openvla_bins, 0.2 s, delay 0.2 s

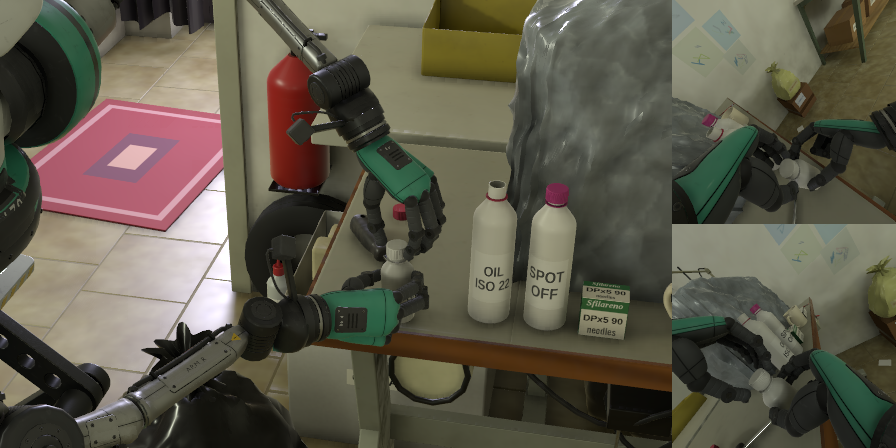R 78 74 1477, 39 -30 87, 92 18 -35, 36, tips 15 21 124, 24 72 125, 7 73 126, -10 43 56, -22 42 51. L 79 25 1460, 2 86 51, -78 -31 55, 33, tips 15 -23 124, 21 -71 126, 4 -70 125, -12 -71 122, -28 -72 109. Camera 872, -1 -86 -50

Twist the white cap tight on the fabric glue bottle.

128 128 128 128 128 128 58 128 128 128 128 128 128 128 128 128 128 128 128 128 128 128 129 128 128 126 81 100 88 128 128 128 128 128 128 128 128 128 128 128 128 128 128 128
